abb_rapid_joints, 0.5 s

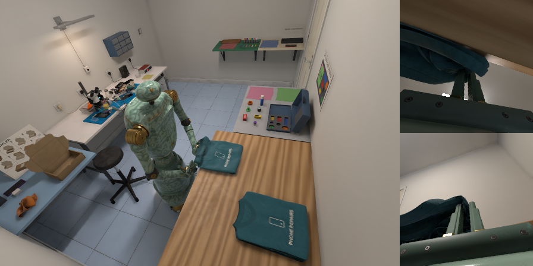R joints 14 14 -53 68 -103 -116 4, 408 -129 837, 58 0 82, 5 -100 -4, 14. L joints 17 15 -59 68 -98 -119 3, 406 117 843, 56 0 83, 9 99 -5, 9. Torso joints 267. Base. Camera 863 -855 1884, -35 66 -67, 93 34 -14
T_ROB_R: MoveAbsJ [14.3,13.8,-53.1,67.5,-103.2,-116.1,3.7], vmax, fine, tool0;
T_ROB_R: g_MoveTo 13.5;
T_ROB_L: MoveAbsJ [17.3,14.9,-59.5,68.1,-97.9,-119.0,3.1], vmax, fine, tool0;
T_ROB_L: g_MoveTo 8.7;
Set_torso [267.2];
Set_base [0.0,0.0,0.0];

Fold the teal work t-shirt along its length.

T_ROB_R: MoveAbsJ [13.7,13.6,-52.8,66.9,-103.1,-117.3,4.9], vmax, fine, tool0;
T_ROB_R: g_MoveTo 25.7;
T_ROB_L: MoveAbsJ [16.6,14.6,-59.0,67.4,-97.8,-120.1,4.1], vmax, fine, tool0;
T_ROB_L: g_MoveTo 26.1;
Set_base [0.1,0.0,0.0];
